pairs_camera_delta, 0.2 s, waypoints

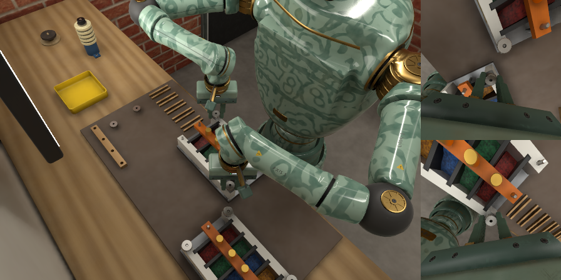R 17 -80 921, -1 56 83, -100 1 -2, 24. L 52 117 782, -1 57 82, -100 1 -1, 23. Base. Camera 1597, 1 -57 -82

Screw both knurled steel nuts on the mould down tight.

R: position x=-2 y=+2 z=+2 rotation rx=-0.7 ry=+15.9 rz=+23.2 grip=-6 | L: position x=+0 y=-1 z=+3 rotation rx=+0.4 ry=+15.9 rz=+22.9 grip=-6 | base forward=+0 left=+0 turn_left=+0.0
